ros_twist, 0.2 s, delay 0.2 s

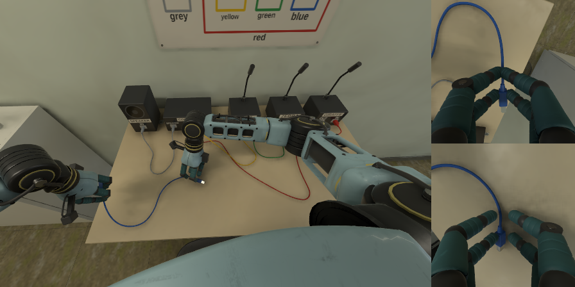R 381 -11 23, -25 19 -95, 74 -60 -31, 14, tips 19 -15 131, 19 15 131, -19 15 131, -19 -15 131. L 367 269 100, 11 2 -99, 0 100 2, 0, tips 18 2 130, 19 -7 131, -19 -11 130, -19 11 131. Base. Head -17 55. Camera 122 -20 580, 55 -17 -82, -29 -96 0

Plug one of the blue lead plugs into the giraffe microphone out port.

right_twist: {linear: {x: -0.014, y: 0.012, z: -0.010}, angular: {x: -0.22, y: -0.28, z: 0.00}}
right_gripper: {position: 0.015}
right_thumb: {thumb_x: 0.000, thumb_y: 0.000, thumb_z: 0.000}
right_index: {index_x: 0.000, index_y: 0.000, index_z: 0.000}
right_middle: {middle_x: 0.000, middle_y: 0.000, middle_z: 0.000}
right_ring: {ring_x: 0.000, ring_y: 0.000, ring_z: 0.000}
left_twist: {linear: {x: 0.000, y: 0.000, z: 0.000}, angular: {x: 0.00, y: 0.00, z: 0.00}}
left_gripper: {position: 0.000}
left_thumb: {thumb_x: 0.000, thumb_y: 0.000, thumb_z: 0.000}
left_index: {index_x: 0.000, index_y: 0.000, index_z: 0.000}
left_middle: {middle_x: 0.000, middle_y: 0.000, middle_z: 0.000}
left_ring: {ring_x: 0.000, ring_y: 0.000, ring_z: 0.000}
cmd_vel: {linear: {x: 0.000, y: 0.000}, angular: {z: 0.00}}
head: {pan: 0.00, tilt: 0.00}
